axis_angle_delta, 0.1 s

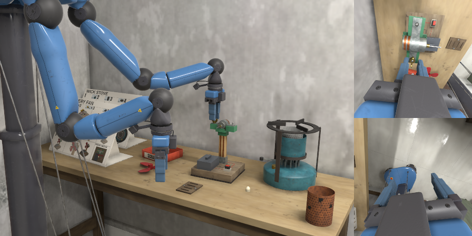R 444 -293 210, 0 0 -100, 0 -100 0, 94. L 633 301 244, 0 0 -100, -53 -85 0, 24. Base. Camera 541 -1464 666, -4 97 -24, 100 4 0

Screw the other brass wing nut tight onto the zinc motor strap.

right position: 0.0 0.0 0.0
left position: 0.4 0.8 2.7; rotation: 0.01 -0.05 1.00 1.5; gripper: 4.0
base: 0.0 0.0 0.0
